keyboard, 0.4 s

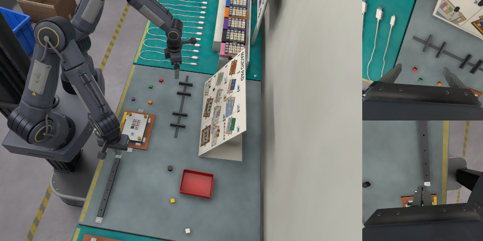R -234 1025 488, 0 100 0, -99 0 16, 3. L -9 985 921, 0 100 0, 18 0 -98, 110. Base. Camera 1912, 2 85 53, 100 -2 0

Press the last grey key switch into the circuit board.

R> d21 w88 x3
